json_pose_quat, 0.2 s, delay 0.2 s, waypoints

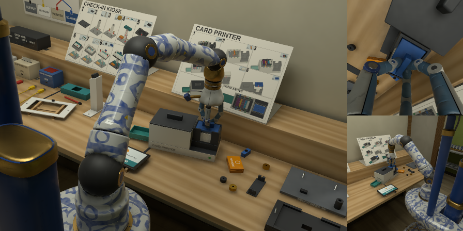R 603 -57 127, 2 -1 -100, 97 22 2, 6, tips 0 -15 146, 6 7 143, -6 7 143. Base. Camera -497 -477 817, 77 40 -50, 49 -87 7
{"arm": {"position": [0.603, -0.057, 0.127], "rotation": [0.013, 0.624, 0.782, 0.002], "gripper": 0.006, "thumb": [0.000, -0.015, 0.146], "index": [0.006, 0.007, 0.143], "middle": [-0.006, 0.007, 0.143]}, "base": [0.000, 0.000, 0.000]}

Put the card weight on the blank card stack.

{"arm": {"position": [0.604, -0.056, 0.121], "rotation": [0.002, 0.624, 0.782, -0.017], "gripper": 0.004, "thumb": [0.000, 0.006, 0.134], "index": [-0.010, -0.007, 0.130], "middle": [0.010, -0.005, 0.131]}}
